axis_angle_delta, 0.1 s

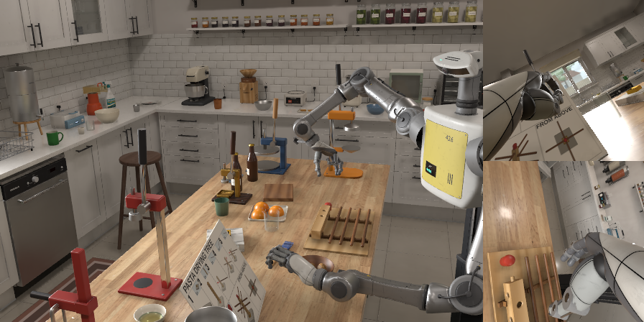R 275 -581 211, 3 42 -91, -99 -9 -7, 77, tips 11 4 134, 26 98 135, 6 98 135, -11 43 71. L 688 -2 114, 53 -63 -57, -45 36 -81, 0, tips 27 -90 109, 25 -100 118, 5 -91 120, -14 -84 114. Base. Camera 1094 1339 942, -21 -93 -31, -97 23 -4

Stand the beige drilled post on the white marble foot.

right position: 0.9 1.8 -3.6; rotation: 0.19 0.19 -0.96 14.0; thumb: 0.0 0.0 0.0; index: 0.0 -0.1 0.0; middle: 0.0 0.0 0.0; ring: 0.0 0.0 0.1
left position: 0.0 0.0 0.0; rotation: 0.93 0.07 0.36 0.1; thumb: 0.0 -0.1 -0.1; index: 0.0 0.7 -0.1; ring: 0.0 0.0 0.0
